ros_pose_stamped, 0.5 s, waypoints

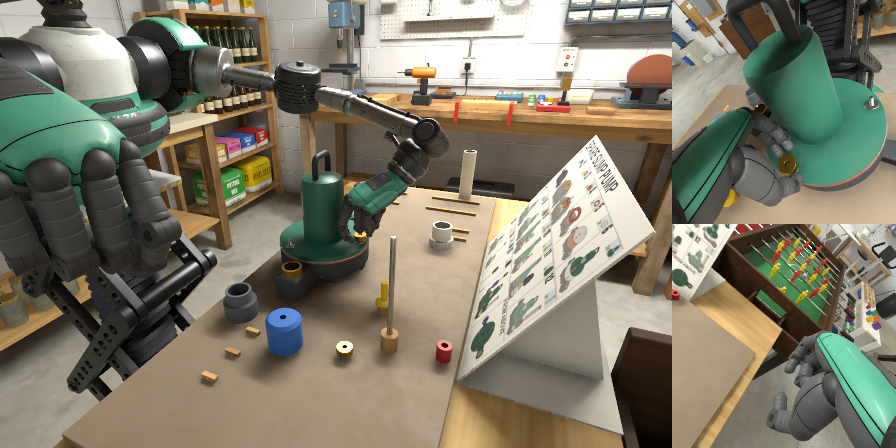R 535 -360 1124, 0 1 -100, 100 7 0, 14, tips 18 26 107, 17 68 108, 7 43 74, -10 41 66, -22 39 60. L 512 139 911, -17 5 -98, 67 73 -8, 28, tips 18 -24 124, 23 -67 126, 5 -67 124, -10 -40 60, -21 -39 55. Base. Camera 753 -484 1254, -38 82 -43, 91 41 -3
right_pose: {position: {x: 0.5353, y: -0.3596, z: 1.1242}, orientation: {x: -0.681, y: -0.732, z: -0.002, w: 0.003}}
right_gripper: {position: 0.0140}
right_thumb: {thumb_x: 0.0176, thumb_y: 0.0264, thumb_z: 0.1066}
right_index: {index_x: 0.0175, index_y: 0.0677, index_z: 0.1079}
right_middle: {middle_x: 0.0065, middle_y: 0.0433, middle_z: 0.0745}
right_ring: {ring_x: -0.0100, ring_y: 0.0406, ring_z: 0.0660}
right_little: {little_x: -0.0217, little_y: 0.0387, little_z: 0.0597}
left_pose: {position: {x: 0.5116, y: 0.1392, z: 0.9113}, orientation: {x: -0.365, y: -0.927, z: 0.007, w: 0.089}}
left_gripper: {position: 0.0281}
left_thumb: {thumb_x: 0.0177, thumb_y: -0.0238, thumb_z: 0.1242}
left_index: {index_x: 0.0233, index_y: -0.0673, index_z: 0.1257}
left_middle: {middle_x: 0.0054, middle_y: -0.0666, middle_z: 0.1244}
left_ring: {ring_x: -0.0098, ring_y: -0.0404, ring_z: 0.0603}
left_little: {little_x: -0.0215, little_y: -0.0389, little_z: 0.0545}
base: {forward: 0.0000, left: 0.0000, turn_left: 0.000}

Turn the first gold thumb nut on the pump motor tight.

right_pose: {position: {x: 0.5357, y: -0.3596, z: 1.1245}, orientation: {x: -0.681, y: -0.732, z: -0.002, w: 0.003}}
right_gripper: {position: 0.0143}
right_thumb: {thumb_x: 0.0176, thumb_y: 0.0265, thumb_z: 0.1066}
right_index: {index_x: 0.0176, index_y: 0.0675, index_z: 0.1079}
right_middle: {middle_x: 0.0065, middle_y: 0.0433, middle_z: 0.0737}
right_ring: {ring_x: -0.0100, ring_y: 0.0404, ring_z: 0.0655}
right_little: {little_x: -0.0215, little_y: 0.0386, little_z: 0.0597}
left_pose: {position: {x: 0.5131, y: 0.1383, z: 0.9107}, orientation: {x: -0.149, y: -0.985, z: 0.029, w: 0.082}}
left_gripper: {position: 0.0266}
left_thumb: {thumb_x: 0.0149, thumb_y: -0.0265, thumb_z: 0.1244}
left_index: {index_x: 0.0233, index_y: -0.0682, index_z: 0.1257}
left_middle: {middle_x: 0.0062, middle_y: -0.0672, middle_z: 0.1253}
left_ring: {ring_x: -0.0098, ring_y: -0.0403, ring_z: 0.0649}
left_little: {little_x: -0.0214, little_y: -0.0388, little_z: 0.0589}
base: {forward: -0.0001, left: 0.0003, turn_left: 0.000}
